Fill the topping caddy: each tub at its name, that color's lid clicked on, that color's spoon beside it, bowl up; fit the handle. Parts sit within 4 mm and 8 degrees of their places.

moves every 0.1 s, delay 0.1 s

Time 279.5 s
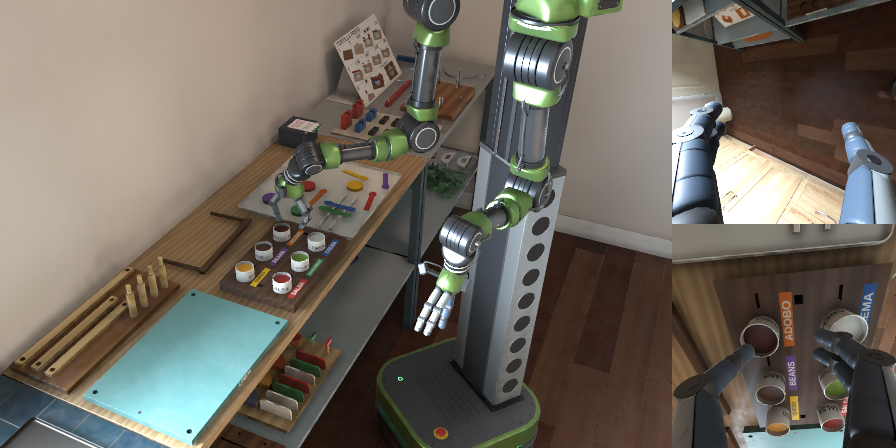C534 R469799708501600498589498455066t500458645i512541647m488540647e564738731 L560782569465583457542555572126t500575645i512426647m488426647e626736648

R507500579501522500500
R506501579501521500500
R506504576501519499500
R505511564501515499500
R504518549501509500500
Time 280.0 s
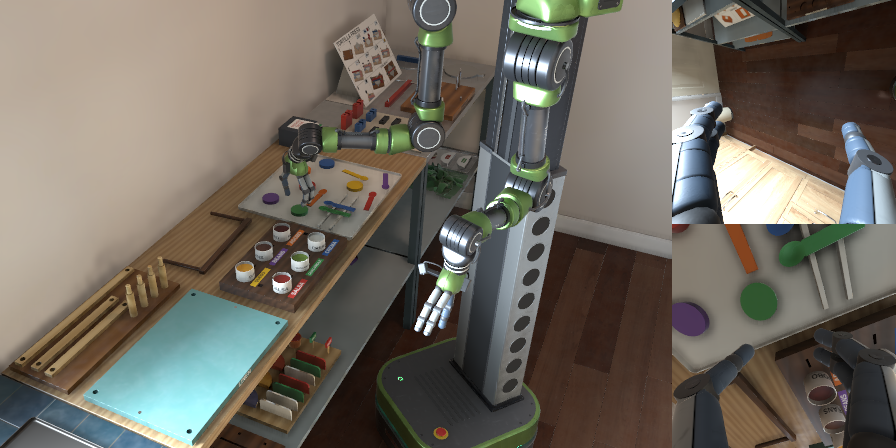C534 R472799741501600498571498429066t500458645i512541647m488540647e570738733 L560782569465583457542555572126t500575645i512426647m488426647e626736648

R502523530501504500500
R502523515
R501516505
R501508501
hold
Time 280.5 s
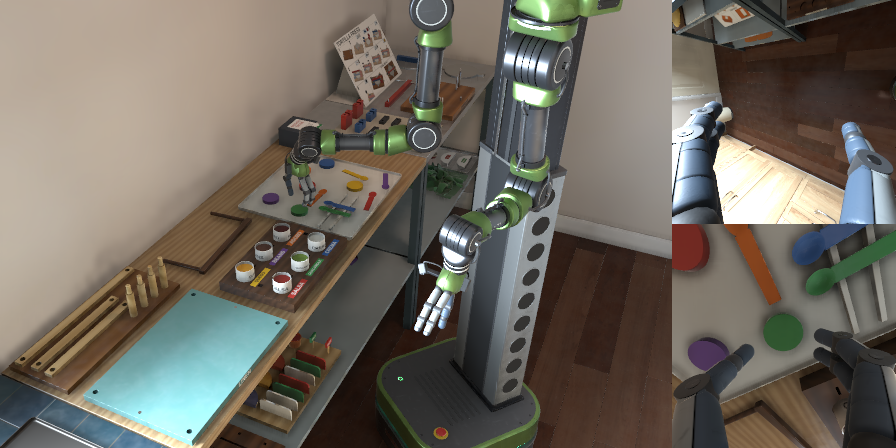C534 R472808752502600498566498425066t500458645i512541647m488540647e568738732 L560782569465583457542555572126t500575645i512426647m488426647e626736648

hold
hold
R501509500
R501518500
R501523500
R501521500t500504500i500496500m500496500
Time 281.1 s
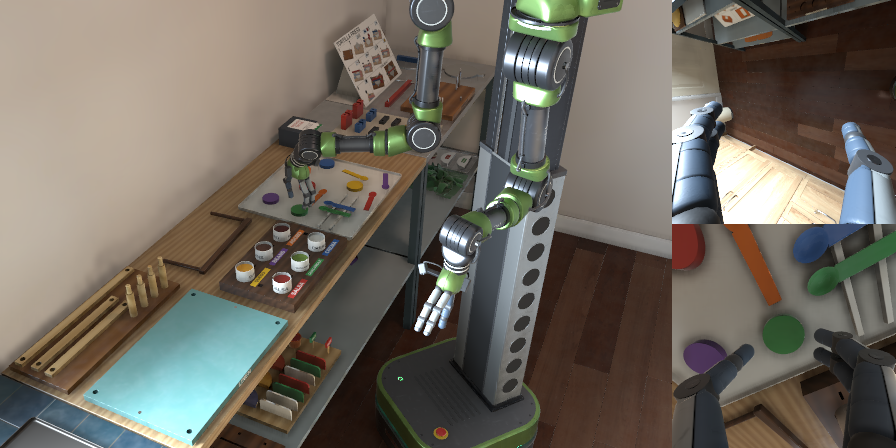C534 R472811752502600499566498425066t500458645i512541647m488540647e568738732 L560782569465583457542555572126t500575645i512426647m488426647e626736648

R501518500t500505500i500495500m500495500
R501514500t500505500i500495500m500495500
R501508501t500505500i500495500m500495500
Rt500505500i500495500m500495500
R502502500t500505500i500495500m500495500
